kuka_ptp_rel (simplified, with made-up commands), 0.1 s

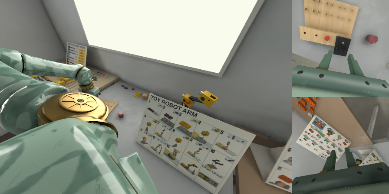R joints 109 98 -89 114 -90 66 87, 477 -422 301, 57 40 -72, -82 18 -55, 27. L joints 74 136 -99 111 -99 67 -9, 109 624 141, -1 0 -100, 61 -79 -1, 45. Torso joints 253. Base. Head 58 41. Camera 147 72 576, 40 64 -65, 85 -53 0

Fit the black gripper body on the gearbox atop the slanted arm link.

R: PTP_REL {A1 0.01, A2 0.05, A3 0.00, A4 0.00, A5 0.04, A6 0.00, A7 -0.06}
L: PTP_REL {A1 0.56, A2 -1.73, A3 -1.53, A4 -1.22, A5 -0.29, A6 -1.35, A7 0.92}
